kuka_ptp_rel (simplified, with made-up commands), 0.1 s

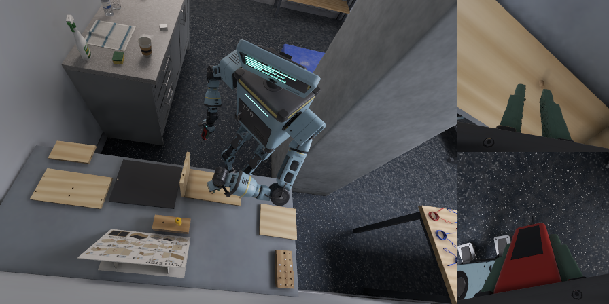R joints -3 49 -56 90 -8 -34 75, 129 -342 549, 26 1 -97, 0 -100 -1, 42. L joints 59 29 -62 99 -128 97 -49, 437 145 842, 1 1 -100, 96 -29 1, 20. Torso joints 493. Base. Camera 792 391 2058, -41 -28 -87, -76 63 15

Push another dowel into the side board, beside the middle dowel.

R: PTP_REL {A1 0.03, A2 0.01, A3 -0.02, A4 -0.10, A5 0.06, A6 0.13, A7 -0.01}
R: GRIP(31.9)
L: PTP_REL {A1 -0.44, A2 2.35, A3 0.75, A4 0.98, A5 0.97, A6 -0.35, A7 -0.37}
